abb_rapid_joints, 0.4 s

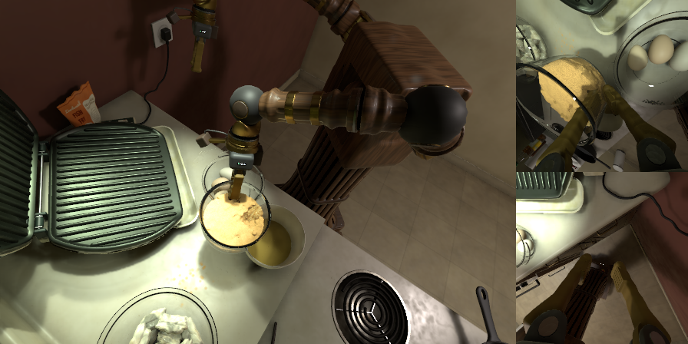R joints 114 28 69 70 118 71 -142, 607 -151 1084, 17 26 -95, 0 -97 -26, 34. L joints 132 23 35 85 -67 -75 31, 550 291 1062, 9 37 -92, -15 -91 -38, 4. Torso joints 409. Camera 647 575 1595, -25 -51 -82, -97 19 18
T_ROB_R: MoveAbsJ [113.8,28.2,69.2,70.4,117.6,71.0,-141.7], vmax, fine, tool0;
T_ROB_R: g_MoveTo 34.0;
T_ROB_L: MoveAbsJ [132.2,22.8,35.5,85.0,-66.8,-75.0,30.9], vmax, fine, tool0;
T_ROB_L: g_MoveTo 4.2;
Set_torso [408.7];

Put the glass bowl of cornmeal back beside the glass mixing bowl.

T_ROB_R: MoveAbsJ [113.9,28.5,69.2,70.8,117.5,70.8,-141.6], vmax, fine, tool0;
T_ROB_L: MoveAbsJ [133.6,32.0,28.4,79.7,-69.0,-77.7,28.7], vmax, fine, tool0;
T_ROB_L: g_MoveTo 0.0;
